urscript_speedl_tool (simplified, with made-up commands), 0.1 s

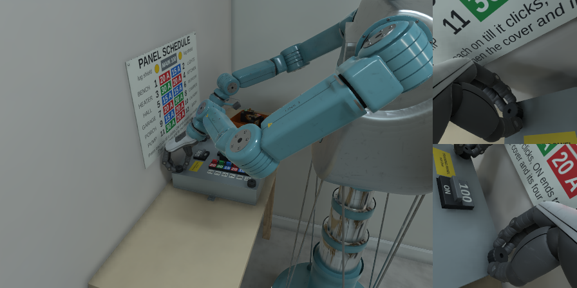R -67 558 994, -3 100 2, -94 -2 -35, 20, tips 15 28 124, 24 62 125, 6 64 125. L -141 557 796, -4 100 1, 99 4 12, 19, tips 16 -29 124, 24 -63 125, 6 -63 125. Base. Camera 631, -2 51 86, 100 3 0

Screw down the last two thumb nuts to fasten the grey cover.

right: speedl(in_tool([0.000, 0.000, 0.000, 0.01, 0.01, 1.73]), a=5)
right: rq_move(248)
right: set_thumb([0.001, 0.026, -0.012])
right: set_index([-0.005, -0.014, -0.006])
right: set_middle([0.000, -0.012, -0.007])
left: speedl(in_tool([0.000, 0.000, 0.005, -0.05, 0.01, 1.65]), a=5)
left: rq_move(245)
left: set_thumb([0.000, 0.000, 0.000])
left: set_index([0.000, 0.000, 0.000])
left: set_middle([0.000, 0.000, 0.000])
set_base([0.000, 0.000, 0.00])
